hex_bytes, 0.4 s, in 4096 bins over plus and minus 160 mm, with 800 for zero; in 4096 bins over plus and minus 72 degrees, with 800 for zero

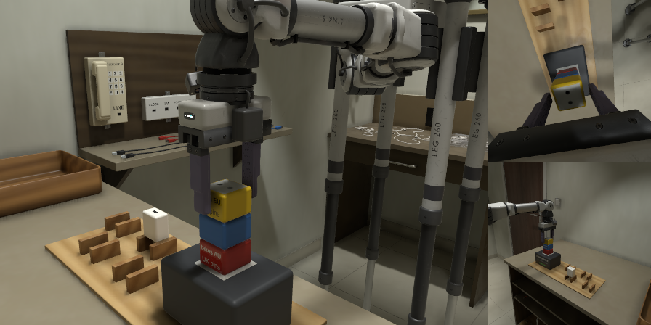R -20 177 486, 0 100 1, 71 -1 71, 70. Camera 368, 0 27 96, 100 -1 0

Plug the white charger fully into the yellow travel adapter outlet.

8E382A6258008008005CE
